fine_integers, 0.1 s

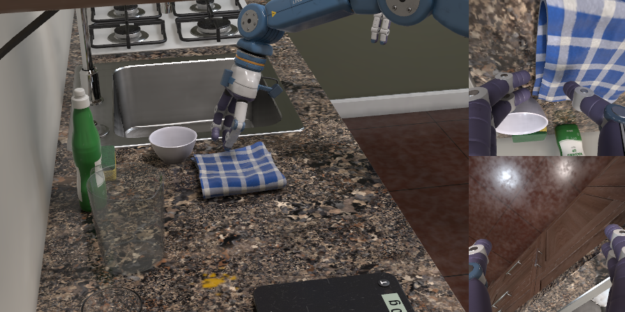R 660 -225 136, 0 0 -100, 0 100 0, 126, tips 0 -75 146, 12 74 147, -12 74 147. L 744 328 51, 13 37 -92, -78 61 13, 38, tips 0 28 146, 12 -27 147, -12 -27 147. Camera -115 1414 733, 54 -70 -46, -80 -60 -3
66015,-22469,13563,-20,-31401,31,12610,0,-7488,14559,1152,7362,14675,-1152,7362,14675,74401,32765,5149,-12018,25592,4061,3782,0,2795,14561,1152,-2693,14672,-1151,-2701,14681

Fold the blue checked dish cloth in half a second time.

66047,-22461,13549,-19,-31418,31,12610,0,-7487,14560,1151,7360,14675,-1152,7360,14675,74268,32696,4094,-11619,25764,4216,3811,0,2769,14593,1151,-2728,14679,-1152,-2739,14697
